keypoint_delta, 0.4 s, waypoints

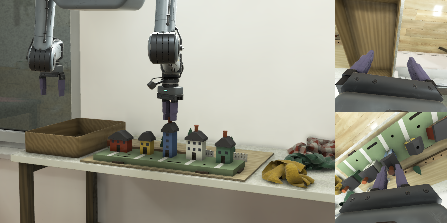R 12 330 2078, 0 100 1, -73 0 69, 25. L -511 277 2412, 0 100 -1, -87 0 49, 94. Base. Camera 517, 0 15 99, 100 -1 0

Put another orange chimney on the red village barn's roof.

R519472502501500500500500500 L532497486535499479467499520 B500500500
